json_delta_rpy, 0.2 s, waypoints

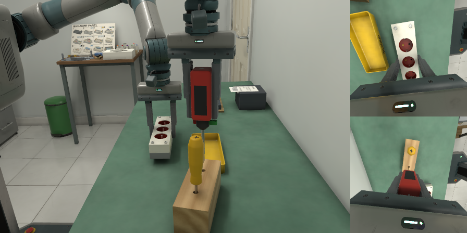R 716 -240 217, 0 0 -100, -98 22 -1, 42. L 597 10 49, 0 0 -100, -100 0 0, 58. Base. Camera 697 -825 443, -6 93 -37, 100 5 -4

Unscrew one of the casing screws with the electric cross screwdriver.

{"right": {"position": {"x": -0.8, "y": -0.2, "z": 5.9}, "rotation": {"roll": -0.1, "pitch": 0.1, "yaw": 0.0}, "grip": 0.25}, "left": {"position": {"x": -0.1, "y": 0.1, "z": 1.0}, "rotation": {"roll": 0.0, "pitch": -0.1, "yaw": 0.1}, "grip": 0.37}, "base": {"forward": 0.2, "left": -0.1, "turn_left": 0.0}}
